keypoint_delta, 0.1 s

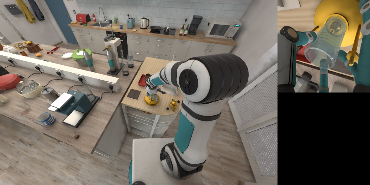R 125 643 557, 14 90 42, -98 19 -7, 54, tips 0 -34 146, 90 -29 145, 21 29 147, -20 28 146, -95 -31 143. Base. Camera 777, 0 76 65, 100 0 0

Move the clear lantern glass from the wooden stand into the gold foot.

R508502501477507498505497500t500508497i501500500m494494498r504494497l495498496 B500500500
